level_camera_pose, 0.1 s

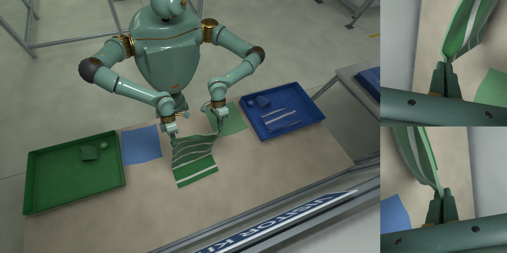R -46 777 311, 19 82 -54, 28 -57 -77, 3. L 184 767 392, 19 82 -53, -28 57 78, 2. Base. Camera 1094, 4 89 46, 100 -4 0
R489694328519582446528443423003 L546692348519582447472557578002 B500500500

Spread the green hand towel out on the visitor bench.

R486699334518585450529447420003 L544697355518585450472553580000
